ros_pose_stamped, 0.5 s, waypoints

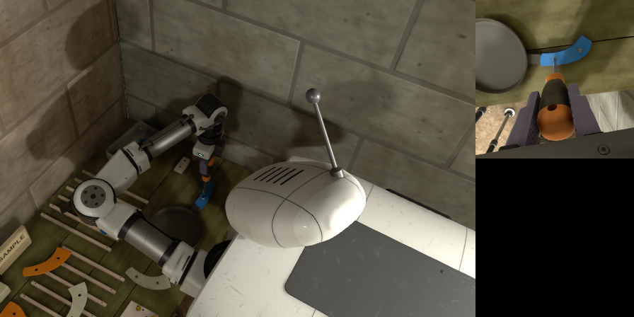R 505 -330 184, 2 0 -100, 14 -99 0, 30. Base. Camera 83 434 1237, 26 -60 -76, -87 -49 9
pose: {position: {x: 0.5050, y: -0.3300, z: 0.1844}, orientation: {x: -0.997, y: -0.073, z: -0.009, w: 0.000}}
gripper: {position: 0.0304}
base: {forward: 0.0000, left: 0.0000, turn_left: 0.000}

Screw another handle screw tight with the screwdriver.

pose: {position: {x: 0.5062, y: -0.3280, z: 0.1843}, orientation: {x: -0.906, y: 0.424, z: -0.004, w: 0.002}}
gripper: {position: 0.0212}
base: {forward: 0.0001, left: 0.0000, turn_left: 0.000}
